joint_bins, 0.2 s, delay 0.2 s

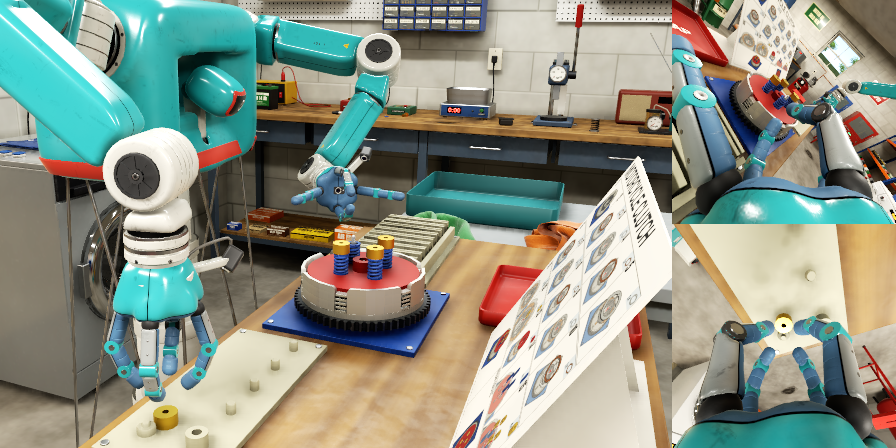R joints 84 98 -121 100 -77 50 -98, 336 -567 913, -1 0 -100, 29 -96 -1, 34, tips 0 -23 123, 23 0 123, 0 24 123, -24 0 123. L joints 84 25 -127 113 -55 -72 -39, 388 -44 979, 52 -85 1, 0 2 100, 12, tips 0 13 123, 96 0 109, 0 -13 123, -93 0 111. Torso joints 509. Base. Camera 657 -1074 1242, -26 92 -28, 96 28 2

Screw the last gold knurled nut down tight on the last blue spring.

127 128 128 127 128 127 128 68 128 128 128 128 128 128 128 128 128 128 128 128 128 128 128 128 128 128 128 25 128 128 128 128 128 128 128 128 128 128 128 128 128 128 128 128
